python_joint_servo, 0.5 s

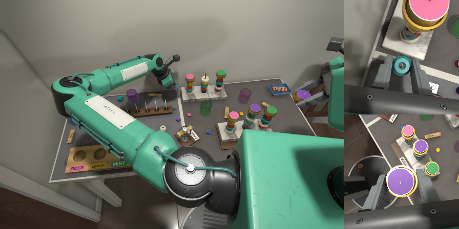R joints 125 46 -99 136 -63 55 5, 369 -53 339, 7 49 -87, 99 -13 0, 46. L joints 94 65 -112 94 114 -49 129, 618 362 77, 20 -46 -87, -92 -39 -1, 28. Torso joints 636. Base. Camera -59 250 788, 57 13 -81, 15 -99 -4
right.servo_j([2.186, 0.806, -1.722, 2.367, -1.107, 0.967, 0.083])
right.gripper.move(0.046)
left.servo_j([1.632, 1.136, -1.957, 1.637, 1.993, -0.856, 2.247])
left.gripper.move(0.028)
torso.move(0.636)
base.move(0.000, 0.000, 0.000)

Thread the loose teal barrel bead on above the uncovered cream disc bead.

right.servo_j([2.188, 0.806, -1.717, 2.362, -1.099, 0.972, 0.079])
right.gripper.move(0.033)
left.servo_j([1.835, 1.128, -1.904, 1.700, 2.009, -1.049, 2.405])
left.gripper.move(0.016)
torso.move(0.633)
